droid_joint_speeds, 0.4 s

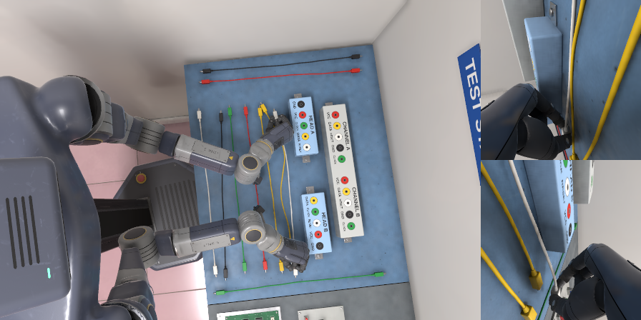R joints 90 -25 -88 89 -76 -55 6, 463 -253 854, -6 -74 -67, 99 -10 2, 2, tips 15 35 123, 16 59 125, 6 45 63, -10 43 56, -22 42 51. L joints -8 13 -25 75 -56 -72 18, 519 199 834, 9 81 -58, -99 12 0, 0, tips 15 -36 125, 16 -57 126, 6 -45 63, -10 -42 57, -22 -42 51. Torso joints 644. Base. Camera 349 -27 2012, 2 11 -99, 97 -23 0

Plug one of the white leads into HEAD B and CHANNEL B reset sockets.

[-0.19, 0.03, 0.26, 0.43, 0.69, 0.10, -0.49, 1.00, 0.002, 0.004, -0.001, 0.002, -0.002, -0.001, 0.000, 0.000, 0.004, 0.000, -0.003, 0.002, 0.001, -0.002, 0.004, 0.04, 0.02, 0.10, 0.57, 0.55, -0.08, -0.49, 1.00, -0.003, 0.018, 0.006, -0.002, -0.020, 0.008, 0.000, 0.002, 0.003, 0.001, 0.000, 0.002, 0.000, 0.000, 0.000, 0.000, 0.000, 0.000, 0.000]
